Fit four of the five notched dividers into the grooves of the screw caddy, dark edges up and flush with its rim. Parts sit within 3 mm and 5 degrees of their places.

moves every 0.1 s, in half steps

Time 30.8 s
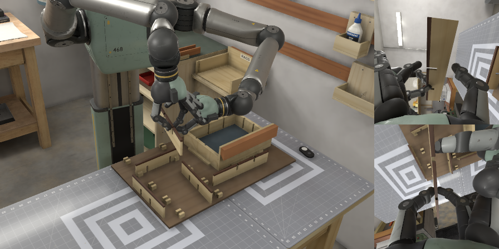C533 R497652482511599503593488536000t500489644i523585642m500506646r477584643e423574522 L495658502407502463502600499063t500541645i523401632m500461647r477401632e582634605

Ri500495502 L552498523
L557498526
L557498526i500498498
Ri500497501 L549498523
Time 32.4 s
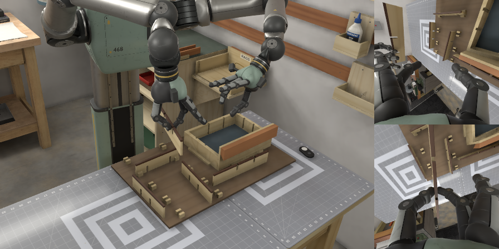C533 R497652482511599503593488536000t500489644i523578645m500506646r477584643e423573522 L542662528444568452553573542063t500542645i523400631m500461647r477397629e587608641

L560504543535480461500
L561506544538480464500
L562506543539478466500
L562508540539478466500
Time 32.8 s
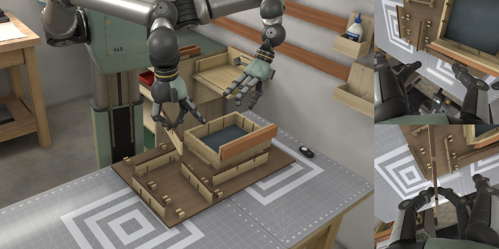C533 R497652482511599503593488536000t500489644i523578645m500506646r477584643e423573522 L557664538471590466560544567063t500542645i523400631m500461647r477397629e585599638

L560508540539478469500e476444443
L558506539539480471500e474444440
L550506535536482474500e471448440
L539506527529486481500e471454445
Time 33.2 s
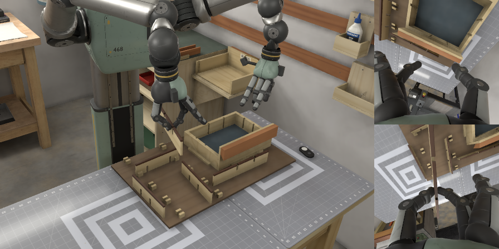C533 R497652482511599503593488536000t500489644i523578645m500506646r477584643e423573522 L571666547495599490554511583063t500542645i523400631m500461647r477397629e580588628

L525502518519492488500e477468458
L510498510510496493500
L501498504504498496500
hold
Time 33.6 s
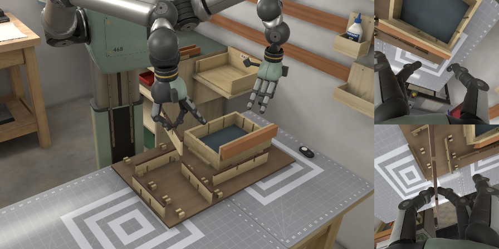C533 R497652482511599503593488536000t500489644i523578645m500506646r477584643e423573522 L575667550501600499551500586063t500542645i523400631m500461647r477397629e577583624

hold
L496498501
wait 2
L494498500
hold
